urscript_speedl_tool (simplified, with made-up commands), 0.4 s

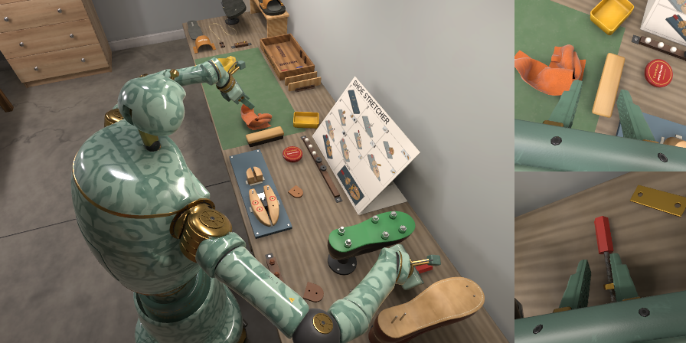R 407 957 448, 53 77 34, 31 19 -93, 26. L -70 823 1077, 54 81 22, 38 0 -92, 45. Base. Camera 1015, -3 75 66, 100 4 0

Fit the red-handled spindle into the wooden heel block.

right: speedl(in_tool([-0.028, 0.010, 0.035, -0.03, -0.01, 0.01]), a=5)
right: rq_move(214)
left: speedl(in_tool([0.000, 0.000, 0.000, 0.00, 0.00, 0.00]), a=5)
left: rq_move(151)
set_base([0.000, 0.000, 0.000])
